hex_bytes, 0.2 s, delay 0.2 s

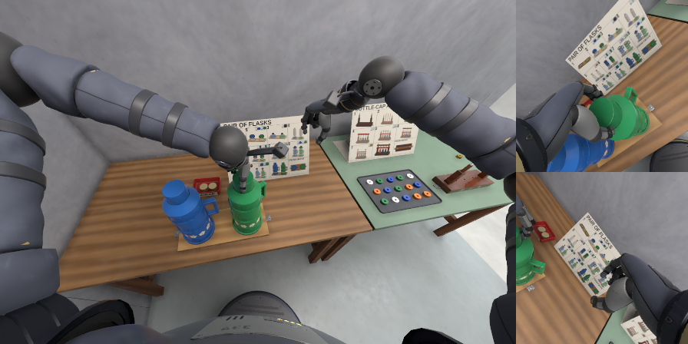R 167 326 435, 0 100 0, -53 0 85, 27, tips 15 17 124, 15 76 125, 7 43 74, -10 40 66, -21 39 59. L -45 410 325, 0 99 -10, 6 -10 -99, 56, tips 15 -12 124, 24 -82 125, 6 -83 125, -10 -40 59, -21 -40 53. Base. Camera 1483, 0 75 66, 100 0 0

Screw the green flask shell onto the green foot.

800800800800800800B6C8008008008008008008008008008008008008008008008028087FF7F8791C2892B8008008008008008008008008008017F57F47FA7F27F2800800800
